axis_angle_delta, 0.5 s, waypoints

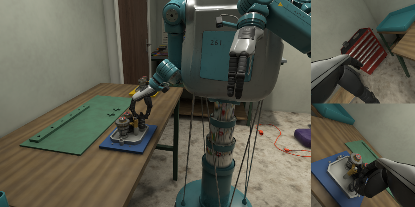R 279 -303 89, 1 -2 -100, 29 -96 2, 23, tips 14 28 124, 23 66 125, 6 66 126. L 468 66 316, 0 0 -100, -100 0 0, 96, tips 15 12 123, 21 -106 124, 4 -106 125. Base. Camera 1014 95 471, -85 -38 -37, -40 91 -2

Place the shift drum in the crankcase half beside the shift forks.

right position: 0.0 0.0 1.4; rotation: 0.00 0.01 1.00 0.5; gripper: 3.0; thumb: 0.0 -0.4 0.0; index: 0.0 0.4 0.0; middle: 0.0 0.4 0.0
base: 0.0 0.0 0.0
